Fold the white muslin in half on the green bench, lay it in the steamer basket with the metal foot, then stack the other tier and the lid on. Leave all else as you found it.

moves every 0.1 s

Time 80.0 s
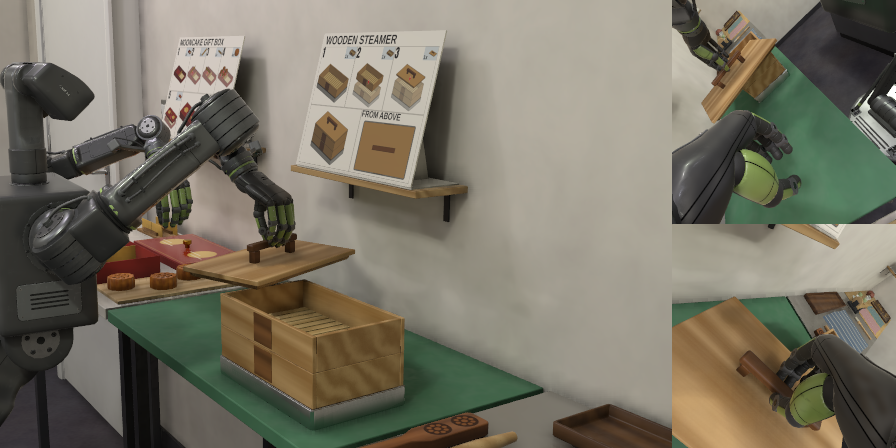C512 R471596674500600499593499462013t516533624i520563625m504560626r487557621l473558609e455532612 L402600748500600500450501587028t515474624i521432626m504431625r487431622l473430610e324578768

R510498473500482500500
R510498473500482500500
R509498474500482500500
R509498474500482500500
R509499473500482500500
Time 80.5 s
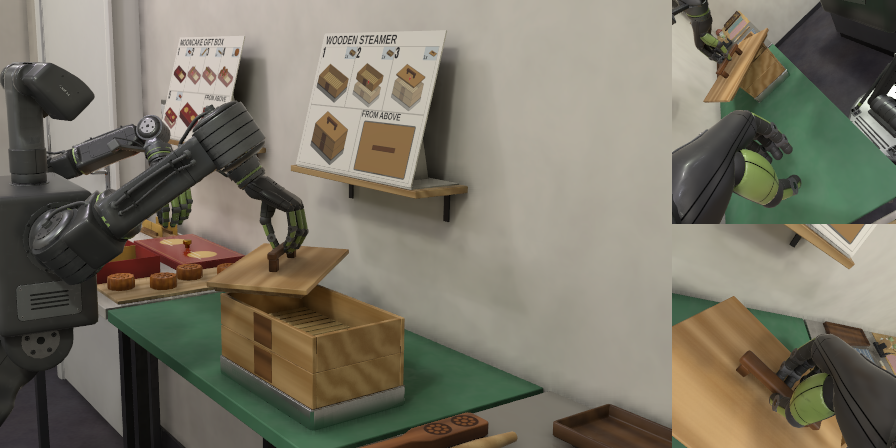C512 R477596660500600499600500496013t516533624i520563625m504560626r487557622l473558609e459536588 L402600748500600500450501587028t515474624i521432626m504431625r487431622l473430610e324578768

R509499473500483500500
R509499473500483500500
R509499473500482500500
R510499473500482500500
R510498473500482500500
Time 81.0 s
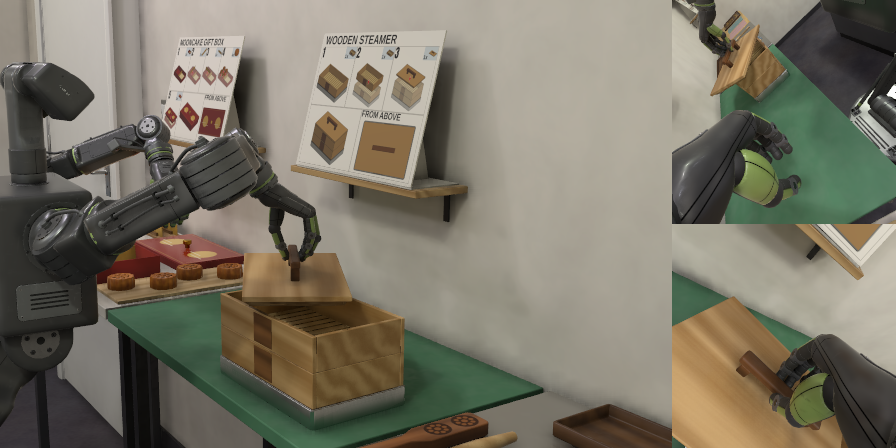C512 R482596646500600500595500530013t516533624i520563625m504560626r487557622l473558609e459547564 L402600748500600500450501587028t515474624i521432626m504431625r487431622l473430610e324578768

R509498473500482500500
R508499473500482500500t498516495
R509499473500482500500
R509499474500482500500
R508499477500483499500
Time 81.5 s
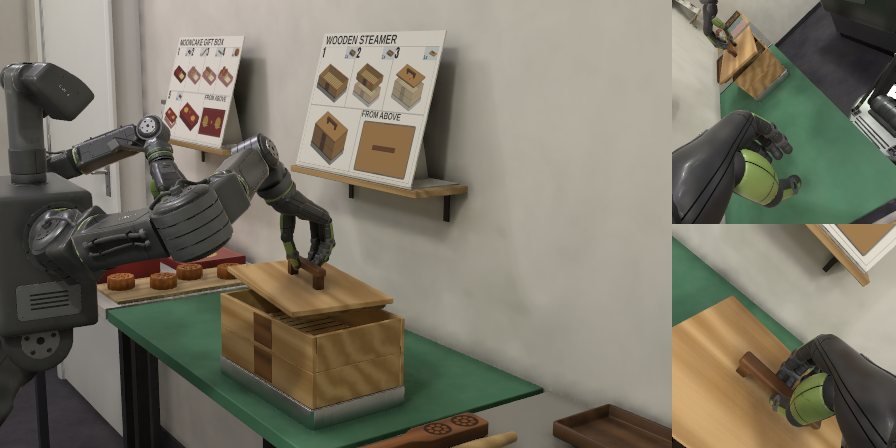C512 R487597631500600500580500560013t515533624i520562625m504560626r487558622l473558609e452561544 L402600748500600500450500587028t515474624i521432626m504431625r487431622l473430610e324578768

R506499480500485499500
R504498485500490500500
R502498491500494500500
R500498496
hold
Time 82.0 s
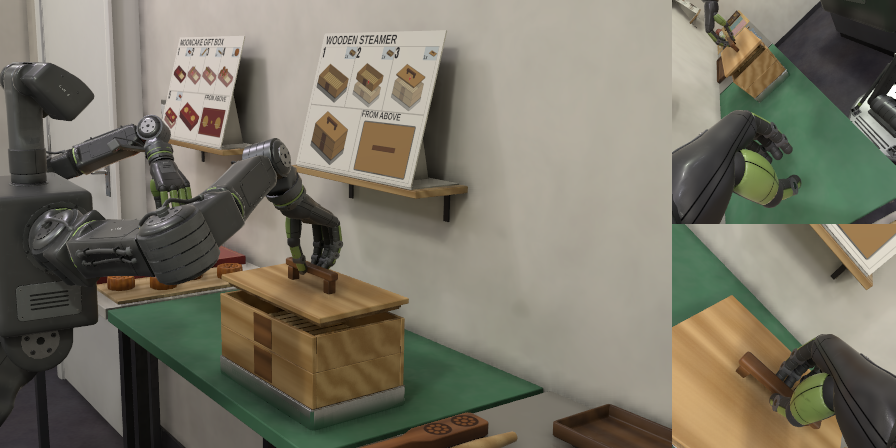C512 R489597626501600500571499571013t515533624i520562625m504560626r487558622l473558609e448567538 L402600748500600500450500587028t515474624i521432626m504431625r487431622l473430610e324578768

hold
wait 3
R499498500
hold
hold
R497498500499500502500
